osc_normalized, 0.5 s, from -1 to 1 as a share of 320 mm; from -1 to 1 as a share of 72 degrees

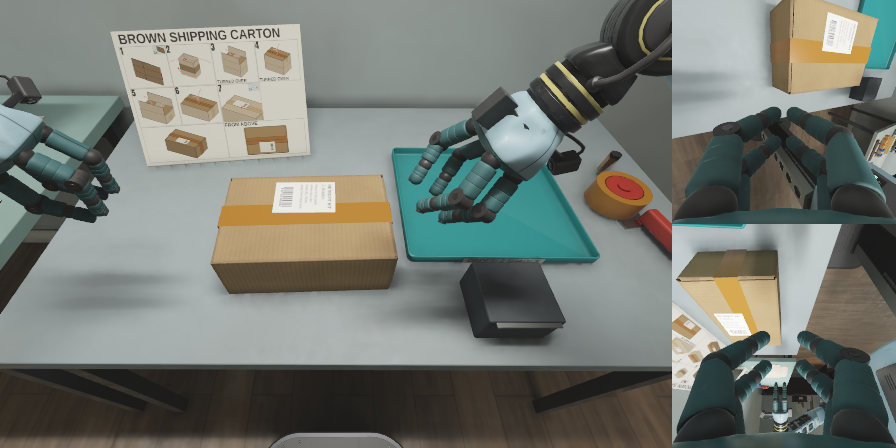R 385 -117 279, -1 58 -82, -100 -3 -1, 27, tips 19 -22 131, 19 22 131, -19 22 131, -19 -22 131. L 393 297 264, 3 -47 -88, 3 -88 47, 5, tips 19 10 131, 19 -11 131, -19 -11 132, -19 10 131. Base. Head 0 52. Camera 127 0 550, 62 0 -79, 0 -100 0

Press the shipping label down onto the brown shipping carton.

[0.001, -0.001, -0.001, 0.000, 0.000, 0.000, 0.50, 0.000, 0.000, 0.000, 0.000, 0.000, 0.000, 0.000, 0.000, 0.000, 0.000, 0.000, 0.000, -0.002, 0.007, 0.002, 0.000, 0.000, 0.000, 0.92, 0.000, 0.000, 0.000, 0.000, 0.000, 0.000, 0.000, 0.000, 0.000, 0.000, 0.000, 0.000, 0.000, 0.000, 0.000, 0.000, 0.000]
